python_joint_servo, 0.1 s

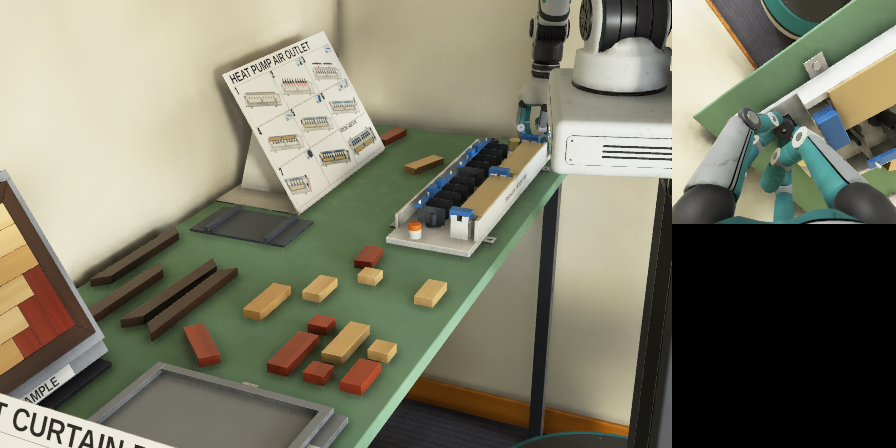R joints 80 49 99 4 37 -72, 163 -506 33, 3 10 -99, 98 -20 1, 19, tips 0 -16 147, -20 7 93, 10 14 147, -11 15 147, -17 -5 147. Torso joints 741. Base. Camera 220 1479 688, 18 -90 -40, -98 -19 -3
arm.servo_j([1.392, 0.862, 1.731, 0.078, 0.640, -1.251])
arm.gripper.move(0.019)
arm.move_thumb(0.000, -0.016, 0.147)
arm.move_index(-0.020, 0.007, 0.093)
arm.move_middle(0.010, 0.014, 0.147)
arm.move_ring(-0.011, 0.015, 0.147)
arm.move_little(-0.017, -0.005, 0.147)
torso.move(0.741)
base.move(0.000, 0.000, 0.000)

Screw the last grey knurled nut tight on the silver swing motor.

arm.servo_j([1.391, 0.861, 1.732, 0.080, 0.639, -1.251])
arm.gripper.move(0.003)
arm.move_thumb(0.000, 0.011, 0.131)
arm.move_middle(0.000, -0.001, 0.136)
arm.move_ring(0.000, 0.000, 0.137)
arm.move_little(0.000, 0.000, 0.136)
